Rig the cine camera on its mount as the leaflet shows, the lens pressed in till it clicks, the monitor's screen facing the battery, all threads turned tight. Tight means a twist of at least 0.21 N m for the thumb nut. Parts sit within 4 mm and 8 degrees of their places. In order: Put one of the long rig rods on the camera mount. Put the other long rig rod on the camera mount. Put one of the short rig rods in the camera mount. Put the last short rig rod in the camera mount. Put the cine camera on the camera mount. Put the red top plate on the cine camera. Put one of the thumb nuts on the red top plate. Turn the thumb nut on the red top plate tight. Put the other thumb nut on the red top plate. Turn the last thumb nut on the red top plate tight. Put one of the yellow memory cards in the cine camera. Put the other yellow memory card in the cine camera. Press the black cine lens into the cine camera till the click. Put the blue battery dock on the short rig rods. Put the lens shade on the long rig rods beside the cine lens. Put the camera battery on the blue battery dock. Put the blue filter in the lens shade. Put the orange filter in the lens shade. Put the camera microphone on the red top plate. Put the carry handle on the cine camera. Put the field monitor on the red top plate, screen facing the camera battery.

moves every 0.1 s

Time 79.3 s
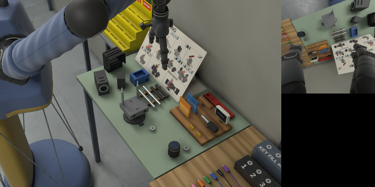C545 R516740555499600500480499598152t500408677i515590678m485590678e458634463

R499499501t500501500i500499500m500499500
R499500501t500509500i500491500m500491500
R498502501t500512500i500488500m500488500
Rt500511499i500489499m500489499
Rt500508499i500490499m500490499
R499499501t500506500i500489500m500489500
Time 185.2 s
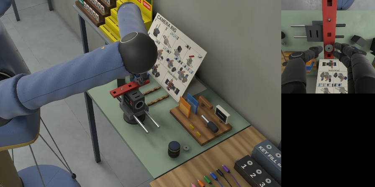C545 R493784562500600500444500583032t500472677i515526678m485526678e492664459

R499499502499449500500
R499499502499449500500e495489503
R500499502500450500500
R500499502500450500500e494489503
R499499502500450500500
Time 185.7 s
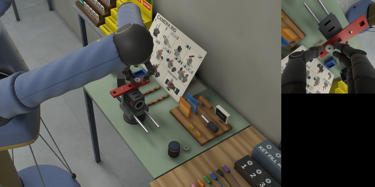C545 R493784563500600500400500507032t500472677i515526678m485526678e489658462

R498498502500450500500
R498499502499450500500e494489505
R498499502499450500500
R498498502500450500500e492487506
R498499501500450500500
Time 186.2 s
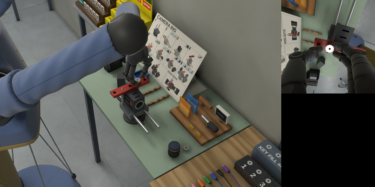C545 R493784564500600500433499426032t500472677i515526678m485526678e485652465

R498499501500449500500
R497499501500449500500e492489506
R497499502500450500500
R497498501500449500500
R497499500500449500500e492489505
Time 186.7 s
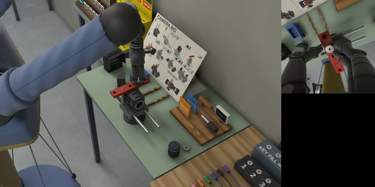C545 R492784564500600500518500402032t500472677i515526678m485526678e481645468

R498499500500450500500
R498499500499451500500
R498499500499450500500e491489507
R498498500500450500500
R498498499500450500500e490488506
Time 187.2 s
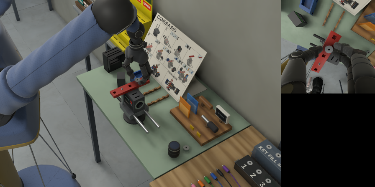C545 R491784563500600500588500453032t500472677i515526678m485526678e475638471

R498499499500449500500
R499499499499454500500
R499499500499472500500
hold
R499499500500499500500
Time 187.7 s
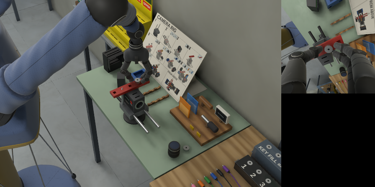C545 R491784563500600500600500503032t500472677i515526678m485526678e471634474

hold
Rt500505500i500495500m500496500
R498501500500500501500
R497503500501500501500t500505500i500495500m500496500
R498502500501501501500t500505500i500495500m500496500
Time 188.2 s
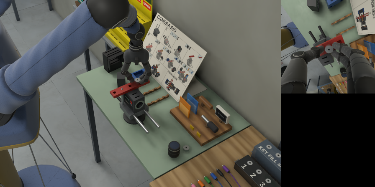C545 R491785563499600500600501503022t500477677i515521678m485522678e472635473

R499500500500502500500t500505500i500495500m500496500
R499499501500504500500t500502500i500501500m500496500
R498499501500509500500t500500499i500501500m500496501e501502500
R499499501500524500500t500506498i500495499m500497499
R499499502500539500500t500512496i500489497m500493497
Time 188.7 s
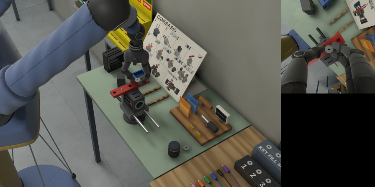C545 R491785563499600501598501478017t500480676i515520678m485518678e473636472

R499499502500548500500t500516494i500486495m500491495
R500499502499550500500t500517493i500486495m500489496e512514495
R500499502499551500500t500518492i500485494m500488495
R500499502500550500500m500489496e511514493
R501499501500550499500
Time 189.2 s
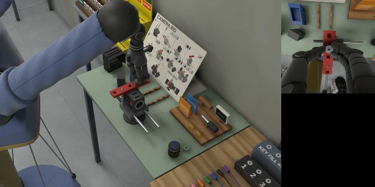C545 R491785563499600501543501410014t500481676i515518678m485517677e479643468

R501499501500551500500
R501499501500551500500e510515494
R501499500500551500500
R501499500499551500500
R501499500499551500500e510514495
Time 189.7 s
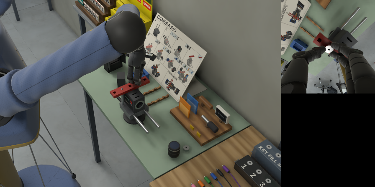C545 R492785563499600500455500411014t500481676i515518678m485517677e484650465

R501499500499551500500
R500499499500551500500e508513494
R500499499500551500500
R500499499500550500500
R499499498499551500500e507513495
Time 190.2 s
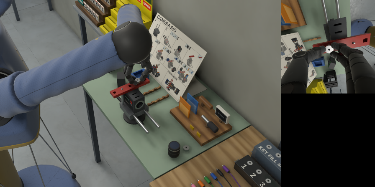C545 R492785563499600501402499481014t500482676i515518678m485517677e488657461

R499499498499551500500
R499498499499551500500
R498498499500551500500e507513494
R498499499500551500500
R497499499500551500500e506511496
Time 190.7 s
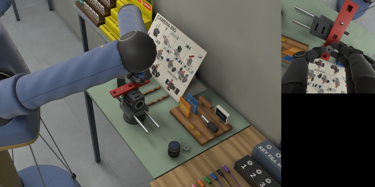C545 R492785562499600501425499566013t500482676i515518678m485517677e491663459

R497499499499551500500
R497498500499551500500
R497499500500550500500e505513497
R497499500500551500500
R496498501500551500500
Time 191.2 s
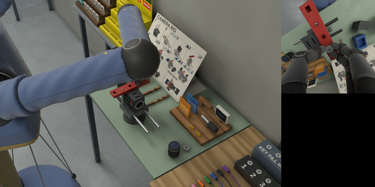C545 R492785562499600501508500600014t500482676i515518678m485517677e494669457

R497499501500550500500e505511499
R497498502500550500500
R497498502500551500500
R498499502500540500500e504510499
R498498502500521500500
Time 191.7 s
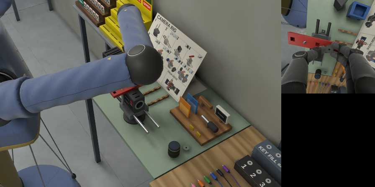C545 R491786562499600500577500564014t500482676i515518678m485517677e496674457

hold
hold
hold
R499498501500501500500t500509497i500492497m500494498e498496500
R499498501500502500500t500501500i500499500m500499500e496491501
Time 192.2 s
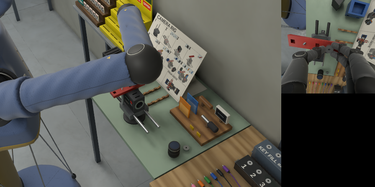C545 R491785562499600501579500562014t500481676i515519678m485517677e496673457

R498497501500500500500t500499500i500501500m500502500e495488502
R498497501500497500500t500498500i500503500m500503500e495488501
R499497501500493500500t500497499i500504499m500504499e496492500
R499496501500487500500t500494500i500506500m500506500
R499497500500472500500t500494500m500507500
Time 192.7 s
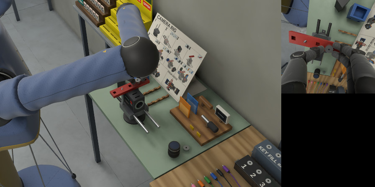C545 R491784562499600500569500573026t500476676i515524678m485523677e493667458

R500498500500459500500m500504501e496492500
R501499500500452500500
R501498500500450500500t500499500e495489502
R500499500500450500500
R500498501500450499500
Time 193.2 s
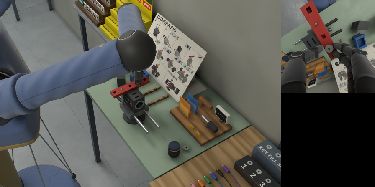C545 R492784562499600501489499599031t500472676i515526678m485526678e491662459

R500499501500450499500e494490503
R500499501500450500500
R499499502500450500500
R500499502500452500500e500499502
R500499502500453499500
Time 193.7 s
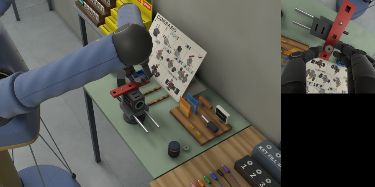C545 R492784562499600500416499554031t500472676i515526678m485526678e488658460

R499499502500453500500
R499499502500452500500e494490505
R499499502500450500500
R498498502500450499500
R498499502500450499500e493488506
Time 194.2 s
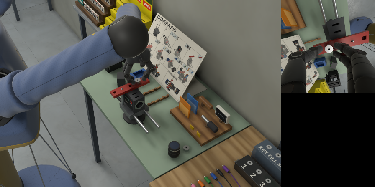C545 R492784563499600500405499470031t500472676i515526678m485526678e486653463

R498499502500449500500
R498498502500448500500
R498499502500447500500e492488505
R498499501500448500500
R497498501500448500500e491487506
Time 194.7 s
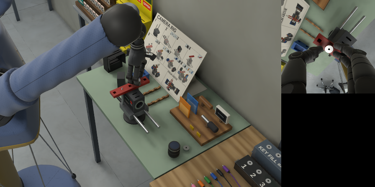C545 R492784563499600500468500405031t500472676i515526678m485526678e481646467

R497499501500448500500
R497498501501448500500e490487506
R497499500501448500500
R498498500500448500500
R498499500500448500500e491489508
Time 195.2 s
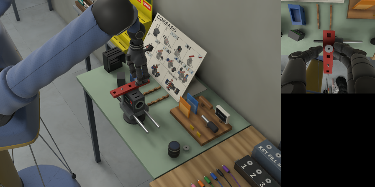C545 R491784563499600500558501418031t500472676i515526678m485526678e475638470

R498499500500448500500
R498499499500448500500
R498499499500448500500e489488508
R499498499500449500500
R498498500500463500500
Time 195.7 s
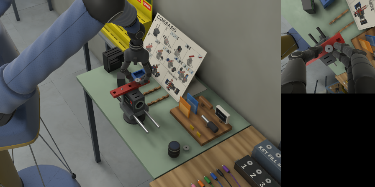C545 R491784563499600500600501496031t500472676i515526678m485526678e469631475

R498499500500482500500
hold
hold
R499501501t500501500i500498500m500498500
R500503502501501499500t500504500i500495500m500495500
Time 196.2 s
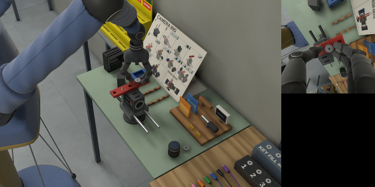C545 R491785562499600500600501504030t500473676i515525678m485525678e468631476

Ri500495500m500495500
R499500501500502500500t500504500i500495500m500495500
R498499501500504500500t500504500i500495500m500495500
R498499501500508500500t500504500i500495500m500495500
R499499501500522500500t500504500i500495500m500495500e505505498
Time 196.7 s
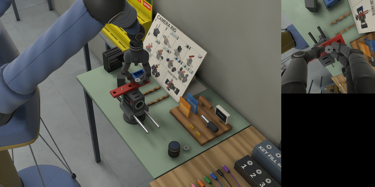C545 R491785563499600501600501495018t500478677i515519679m485519678e469632475

R499499502500538500500t500503499i500497499m500497499
R499499502500548500500t500510496i500492497m500493497
R499499502500550500500t500517492i500487494m500488494
R500498502500550500500t500517492i500486494m500486494e512514494
R500498502500551500500t500518493m500486495
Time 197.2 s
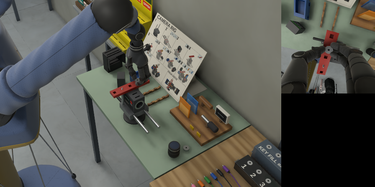C545 R491786563499600501561501421014t500480676i515516677m485517677e475637471

R500498502500551500500
R500498502500550500500e511514493
R501498501500551500500
R501498501500551500500e509513495
R501498501500552500500
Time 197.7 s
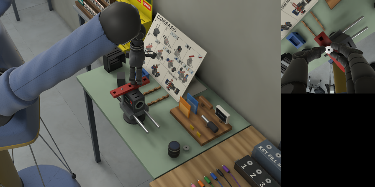C545 R492786563499600501475500403014t500481676i515517677m485517678e480644468

R501498501500552500500
R501498500500550500500e510515493
R501498500500551500500
R500498500500551500500e508513495
R500498500500550500500i500486495m500485494
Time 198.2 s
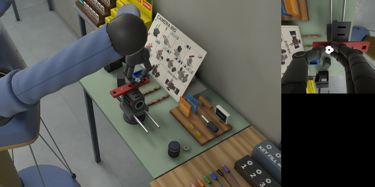C545 R492786563499600501408499462013t500481676i515517678m485518678e485651464

R500498500500550500500
R500498499500551500500e508514494
R499498500500551500500
R499498500500551499500
R499498500500551500500e507513495
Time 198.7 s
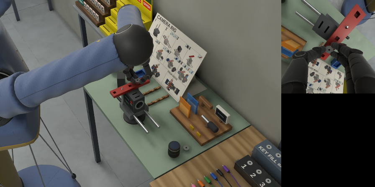C545 R492786562500600501413499550013t500482676i515518678m485518678e489658461

R498498500500551500500
R498498500500550500500
R498498500500551500500e506512496
R498498501500551500500
R498498501500551500500e505511498
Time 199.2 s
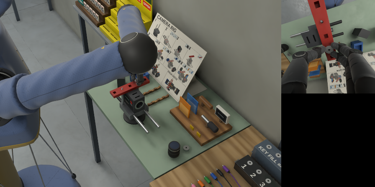C545 R492786562499600501486499599013t500481676i515517678m485517678e492664459

R498498501500551500500
R498498501500551500500e505512498
R498498502500551500500
R498498502500551500500e505511498
R499498502500542500500
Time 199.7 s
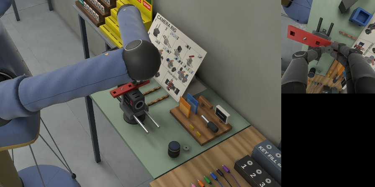C545 R491786562499600501569500572013t500481676i515517678m485517678e494670458

R499498501500523500500
R499498501
hold
hold
R499498501500501500500t500509496i500492497m500492497e498495500
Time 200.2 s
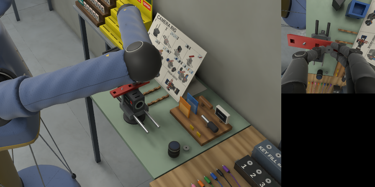C545 R491786562499600501578500563014t500481676i515517678m485517678e495671458

R499498501500502500500t500501500i500499500m500499500e495489501
R499497501t500499500i500501500m500501500e494487502
R499496500500497499500t500498500i500503500m500503500e494488501
R499496500500492500500t500497500i500504500m500504500e496491500
R499496500500486500500t500494500i500508500m500507500
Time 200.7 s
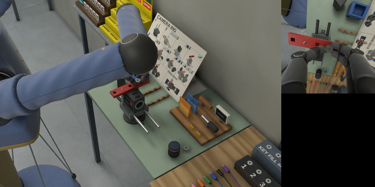C545 R491785562499600501574500567021t500477677i515521678m485521678e492665459

R500498500500472500500
R500498500500458499500e496493500
R500498501500451499500
R499498501499450500500e494488503
R500499501499451500500
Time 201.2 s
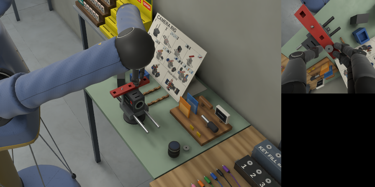C545 R492785562500600500506500600031t500472677i515527678m485526678e490660459

R500499501500453500500
R500499501500454500500
R500499501500452499500
R500498502500451499500
R500499502500450500500
